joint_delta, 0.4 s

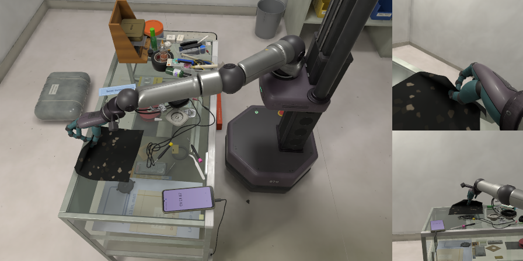R joints -44 81 -70 27 65 32 21, 810 428 780, 29 27 -92, 95 4 31, 16, tips 22 28 125, 19 34 100, 5 84 111, -13 107 122, -32 96 106. Torso joints 469. Camera 385 966 1631, 3 -58 -81, -100 -6 0

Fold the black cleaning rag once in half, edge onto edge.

R432488464587468447487496t500503500i500498497m500499500r500500500
